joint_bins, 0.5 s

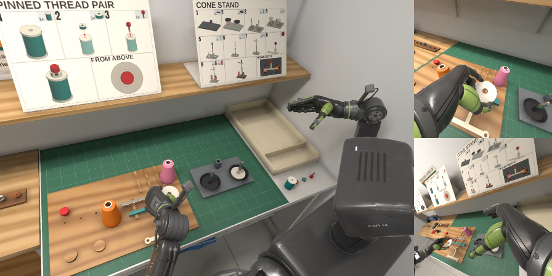R joints 26 51 37 126 98 -93 72, 358 -284 1183, 16 89 -42, 98 -18 0, 96, tips 15 -12 123, 21 106 124, 4 106 125, -13 107 122, -28 104 102. L joints 12 41 -11 141 31 -82 84, 435 179 947, 31 -59 -74, -89 -46 -1, 38, tips 15 -10 124, 15 -81 125, 7 -45 63, -10 -43 56, -22 -42 51. Torso joints 380. Base. Camera 43 415 1681, 53 -48 -70, -56 -81 14

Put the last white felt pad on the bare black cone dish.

128 128 128 128 128 128 128 255 128 128 128 128 128 128 128 128 128 128 128 128 128 128 128 179 75 61 109 94 104 128 60 128 128 128 128 128 128 128 128 128 128 128 128 128 128 128 128 128 128 128
